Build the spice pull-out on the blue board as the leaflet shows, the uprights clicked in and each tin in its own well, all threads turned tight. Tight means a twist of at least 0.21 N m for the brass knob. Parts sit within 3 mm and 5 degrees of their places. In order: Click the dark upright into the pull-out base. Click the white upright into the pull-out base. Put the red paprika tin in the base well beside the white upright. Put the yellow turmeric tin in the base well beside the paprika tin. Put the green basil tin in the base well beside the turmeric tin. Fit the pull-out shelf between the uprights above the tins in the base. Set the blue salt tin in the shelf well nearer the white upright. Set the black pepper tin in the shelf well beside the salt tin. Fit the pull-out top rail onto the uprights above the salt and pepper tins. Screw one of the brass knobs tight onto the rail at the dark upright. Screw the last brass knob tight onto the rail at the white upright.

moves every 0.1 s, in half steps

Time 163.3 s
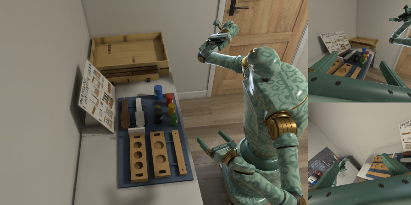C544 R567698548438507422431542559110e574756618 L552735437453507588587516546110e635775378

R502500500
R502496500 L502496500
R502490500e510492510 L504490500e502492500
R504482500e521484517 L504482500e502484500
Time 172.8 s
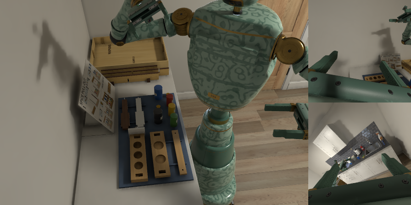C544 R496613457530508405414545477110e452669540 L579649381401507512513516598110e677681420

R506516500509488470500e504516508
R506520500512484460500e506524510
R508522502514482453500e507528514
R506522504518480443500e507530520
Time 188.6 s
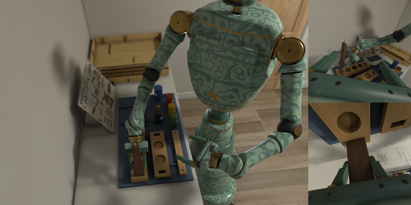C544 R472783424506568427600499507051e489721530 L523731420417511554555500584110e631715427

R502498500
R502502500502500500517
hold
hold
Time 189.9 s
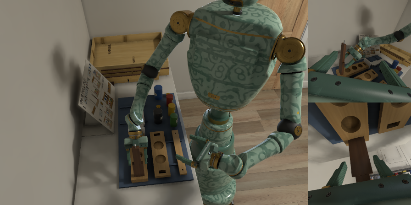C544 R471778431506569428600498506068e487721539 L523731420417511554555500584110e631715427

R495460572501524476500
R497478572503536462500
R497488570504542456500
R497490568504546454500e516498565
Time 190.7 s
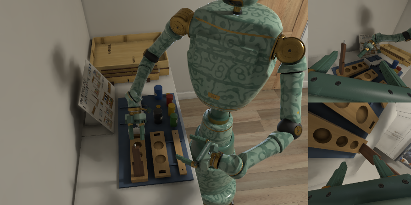C544 R470770462506569428568445452068e490718569 L523731421417511554555500584110e630715427

R497496566504544454500
R497500566504546454500
R497502568504544456500
R497502568504544456500
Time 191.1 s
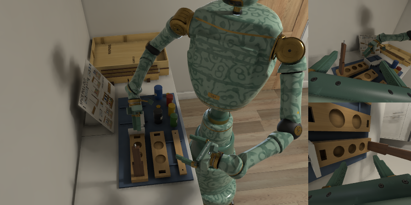C544 R469770477506569428526429435068e493713581 L523731421417511554555500584110e630715427

R497504566504544456500e522482547
R497508566506544456500e524482543
R499510566506544456500
R497512568504544456500
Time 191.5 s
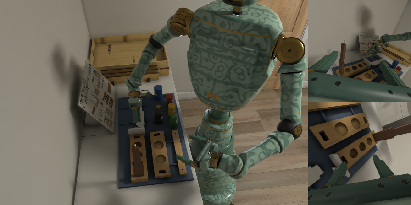C544 R468772491506569428478431431068e497709591 L523731420417511554555500584110e631715427

R497516568504546456500
R499518568504546454500
R499518566504544454500
R497520566506544456500
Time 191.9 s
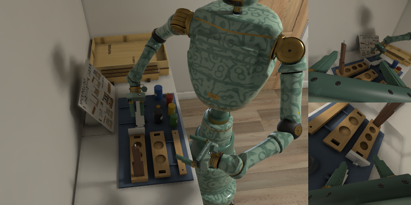C544 R467775506506569428435448445068e502704599 L523731421417511554555500584110e630715427

R497522568506544456500
R499520568504544456500
R499522568504544456500
R500526564506544456500e520496511
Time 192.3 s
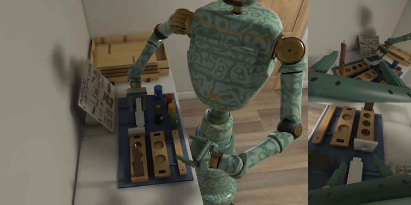C544 R467780521506569428407477471068e505700603 L523731421417511554555500584110e630715427

R500542556505538462500e516514497
R500560544503528472500e513528482
R501558524501516484500
R500544508
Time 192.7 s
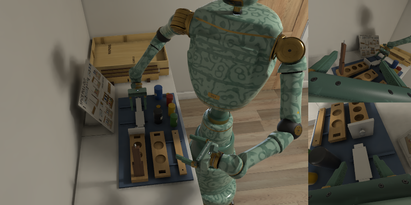C544 R467792531506569428400500492068e509705600 L523731421417511554555500584110e630715427

R500524502502502500500
hold
R502500500
hold
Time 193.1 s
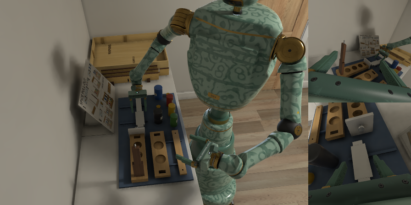C544 R467795531505569428400500493068e509707599 L523731421417511554555500584110e630715427

R500502500
R500516496
R500530492
R502538490
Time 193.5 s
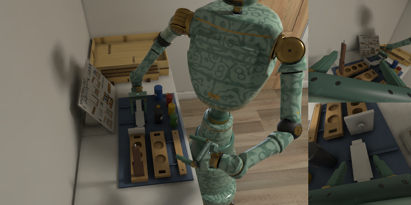C544 R467798530505569428400500493068e509710596 L523731421417511554555500584110e630715427

R502540492
R502536492500500500500
R502530492
R500516496
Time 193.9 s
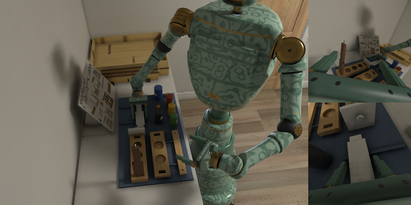C544 R467806528505569428400500493068e509716589 L523731421417511554555500584110e630715427

R500504500
R500500502
R500500502500500500460
R500500500500500500460
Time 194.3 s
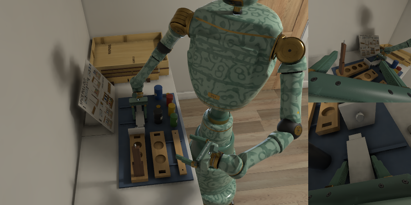C544 R467807528505569428400500493051e509716589 L523731421417511554555500584110e630715427

R500500500500500500460
R500500500500500500490
R500500500500500500490
R500500500500500500490
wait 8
R498480500
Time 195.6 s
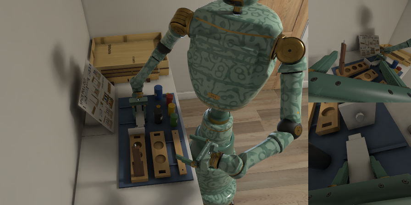C544 R467807528506569428400500493051e509716589 L523731421417511554555500584110e630715427

R498456500500498502500
R498430496500494506500
R500416490497486514500
R501428480495470528500
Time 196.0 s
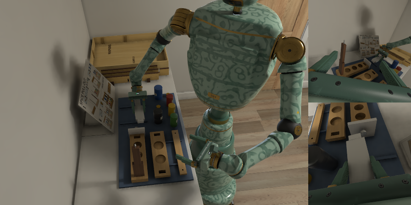C544 R467794527505570428401494488051e508707599 L523731421417511554555500584110e630715427

R499450472494458540500
R497462468494454544500
R497464470494454546500
R499464470494454546500
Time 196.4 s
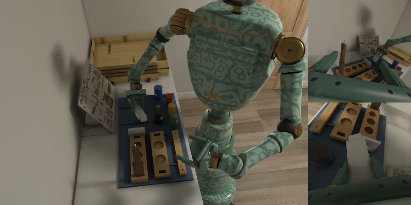C544 R466783520506569428421459454051e508704601 L523731421417511554555500584110e630715427

R499464470496454546500
R499466468496454546500
R499468470494456544500
R497468470494454544500
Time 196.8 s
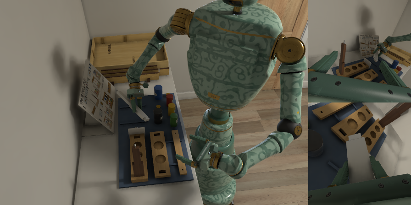C544 R466776513506569428460436435051e507704601 L523731421417511554555500584110e630715427

R497470470496454546500
R499474468494454546500e498510492
R499476468494454546500e500512490
R499478470494456544500
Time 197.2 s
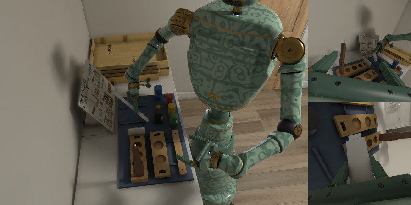C544 R466770506506569428509428431051e506706599 L523731421417511554555500584110e631715427

R499482470496456544500
R501484470496454546500
R499486470494454546500
R499490470494454546500
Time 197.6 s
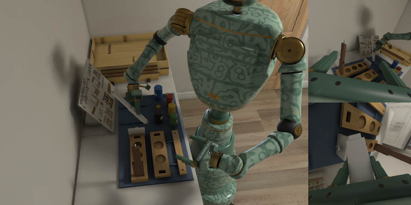C544 R466767500506569428555438444051e503707596 L523731421417511554555500584110e630715427

R501492470494454546500
R499492470496454546500
R499492470496454546500e493512482
R499492472494456546500
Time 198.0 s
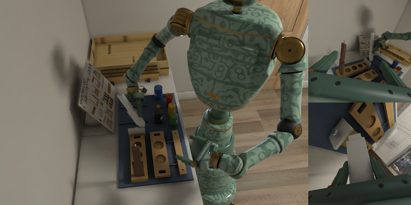C544 R465766494505570428585459467051e501709593 L523731421417511554555500584110e630715427

R501496472494456546500
R501502472494456544500
R499512474496458540500
R499532480497470530500
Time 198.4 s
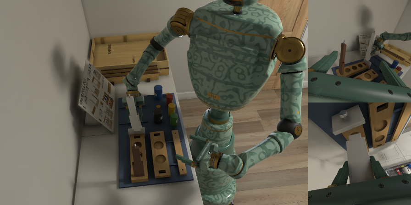C544 R466767487505569428600491499051e499712588 L523731421417511554555500584110e630715427

R500552490499482518500
R502552496500492508500
R502540500
R502522502
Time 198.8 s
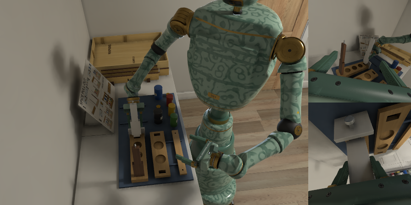C544 R465777486505569428600500507051e500716583 L523731421417511554555500584110e630715427

hold
R500500502
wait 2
R500500498
R500504496500498500500e502508492
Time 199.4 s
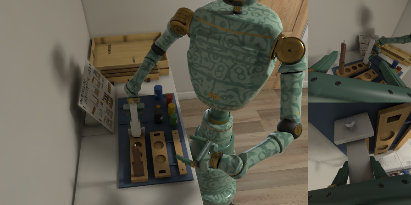C544 R465778486505569428600499507051e500716583 L523731421417511554555500584110e630715427

R500510498
R500514500
R502514500
R502514502
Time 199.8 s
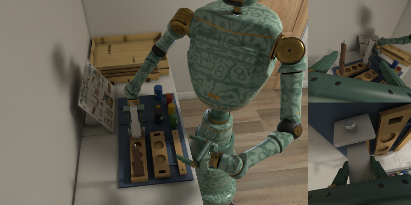C544 R465781485506569428600499507051e501718581 L523731421417511554555500584110e631715427

R500514500
R500510498
hold
hold
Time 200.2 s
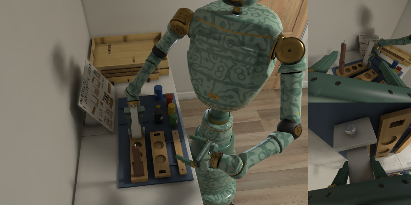C544 R466784485506569428600499507051e502719580 L523731421417511554555500584110e631715427

R500498500
hold
R500500500
R500504500
R500510500
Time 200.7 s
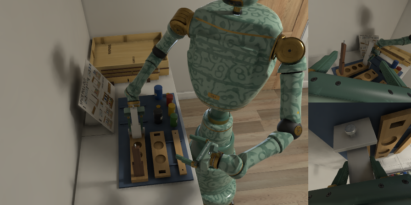C544 R465784485506569428600499507051e502719580 L523731421417511554555500584110e631715427

R502514500
R502518500500500500500
R502522500
R502524500
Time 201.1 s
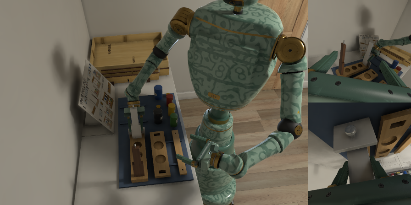C544 R465784485506568427600500507051e502719580 L523731421417511554555500584110e630715427

R502526500
hold
hold
R502514500
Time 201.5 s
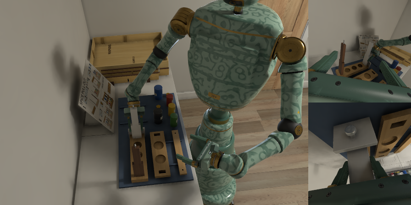C544 R465785485506567426600500507051e502719579 L523731421417511554555500584110e630715427

R502504500
R502498500
R502492500
R500490500
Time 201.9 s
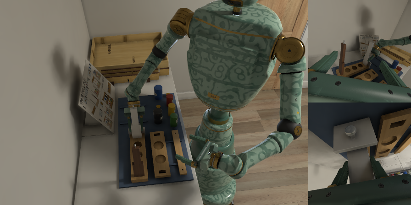C544 R466784485505569428600500507051e502719580 L523731420417511554555500584110e631715427

R500492500
hold
hold
R502500502
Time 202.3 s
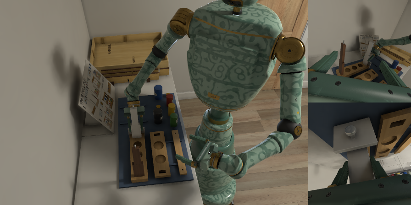C544 R465784485506569428600500507051e501719580 L523731420417511554555500584110e631715427

R502504502500500500517
hold
hold
hold
hold
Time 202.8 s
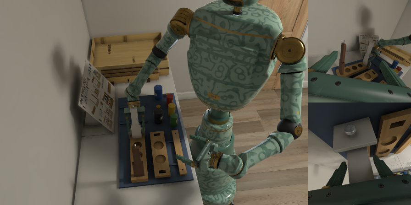C544 R466784485506569428600500507068e502719580 L523731421417511554555500584110e631715427

R500500500
hold
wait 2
R499484516
R497468534
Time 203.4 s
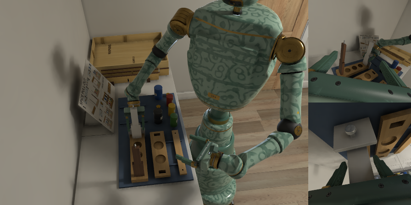C544 R465783486506569428600499507068e501718582 L523731420417511554555500584110e631715427

R494458556504494504500
R489460572508486510500e490454556
R485488575517474521500
R483522575527462531500
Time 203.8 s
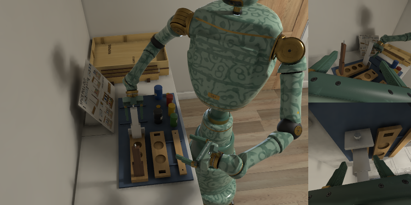C544 R463777501506575434598507518068e499709592 L523731421417511554555500584110e631715427

R479538573531456535500
R479540573533454537500
R481538573533456537500
R487534574533456539500e504488512
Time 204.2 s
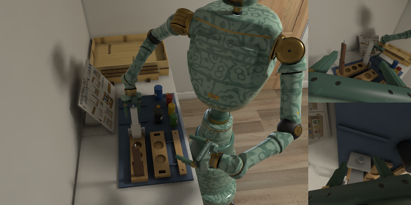C544 R459786516501589455582525552068e494703595 L523731421417511554555500584110e631715427

R501530572533458539500e521494519
R517524571535462539500e537498523
R539516570534464541500e561502530
R560506564534468543500e589508533
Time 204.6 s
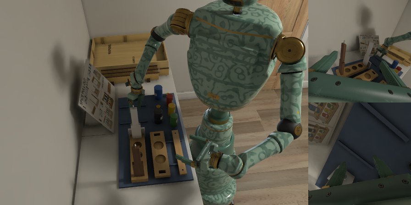C544 R463791532483596477553528580068e502702600 L523731420417511554555500584110e630715427

R578494555531476539500e609510530
R588484543525484535497
R595480538521490533500
R595478532519492531500
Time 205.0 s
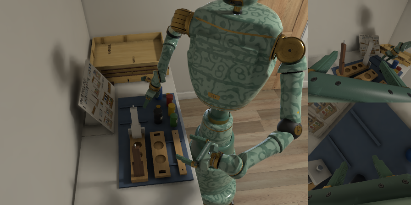C544 R481789543459591492534523591065e527703606 L523731421417511554555500584110e630715427

R595478530517492529500
R595476530517494529500
R597476530517494529500
R597474528517492529500
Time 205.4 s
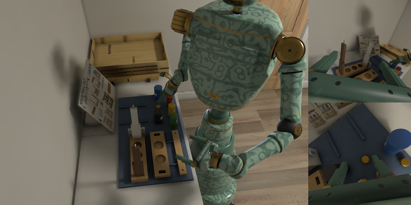C544 R501784550441581502524515596065e550698606 L523731421417511554555500584110e630715427

R597474528519492529500
R595478528517492529500
R581496529517492529500
R561516526515494525500
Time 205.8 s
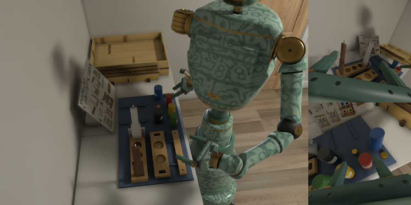C544 R519780555427568508517507598065e566692602 L523731421417511554555500584110e630715427

R525528515507496516500
R496532508
R490522504
hold
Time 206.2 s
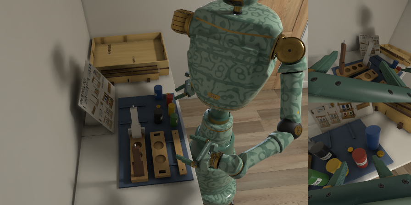C544 R523787559421560509514503599065e568696599 L523731421417511554555500584110e630715427

hold
R500500500502500500500
R500500500
hold
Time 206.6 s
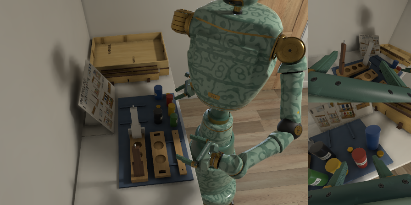C544 R523787558421560510514502599065e568696598 L523731421417511554555500584110e630715427

R498502500
R490514502
R482526501
R472538503
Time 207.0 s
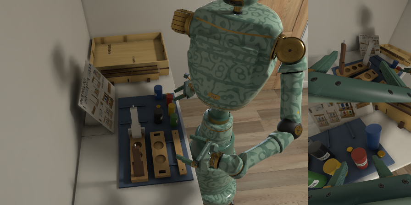C544 R521790559421560510514502599065e566699597 L523731421417511554555500584110e630715427

R466546503498500500500
R468542503
R470532503
R474524503
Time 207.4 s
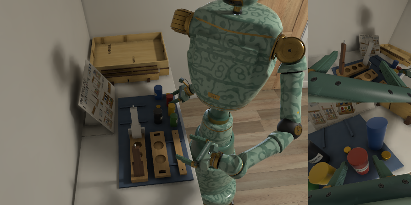C544 R514799559420560509514503599065e561705595 L523731421417511554555500584110e630715427

R476518503
R486510503
hold
R502500500
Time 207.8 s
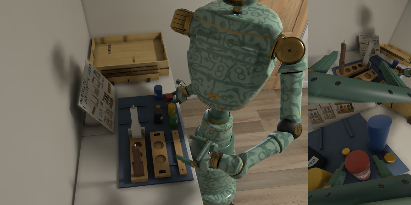C544 R510801560421560509514503599065e559707594 L523731421417511554555500584110e630715427

R502500500500500500460
R500500500500500500460
R500500500500500500460
hold
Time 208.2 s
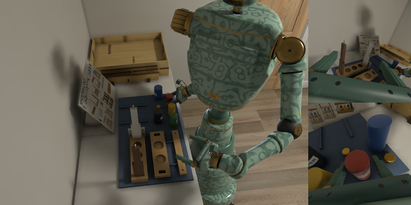C544 R510802559421560509514503599054e559707594 L523731421417511554555500584110e630715427

hold
R500498500500500498460
R500498500500500500490
R500500500500500500490
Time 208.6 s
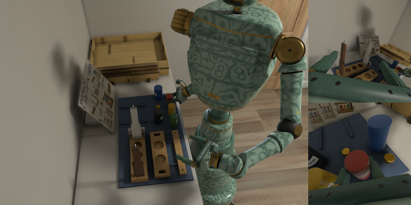C544 R510801560421560509514503599043e559707594 L523731421417511554555500584110e630715427

R500500500500500500490
hold
hold
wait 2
Re484504507
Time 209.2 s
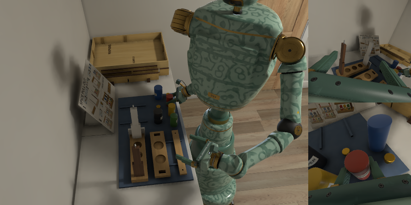C544 R511801560421560509514503599043e559707594 L523731421417511554555500584110e630715427

Re455510514
Re437512516
Re434514511
R498500500e432514507
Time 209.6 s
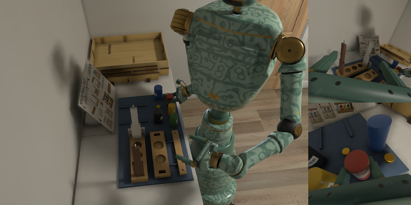C544 R511802559421561509514503599043e547710597 L523731421417511554555500584110e630715427

R496490500e440510506
R498470500e459494514
R498448498500500502500e481478525
R492426490500498502500
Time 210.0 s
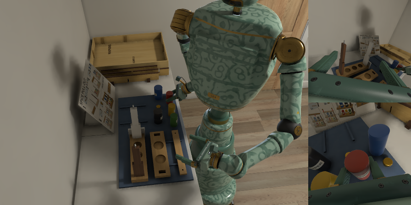C544 R510793559421561509514503599043e538708601 L523731421417511554555500584110e631715427

R481418471502492502500
R464428447504486502500
R451442426504480504500
R447448418506478504500
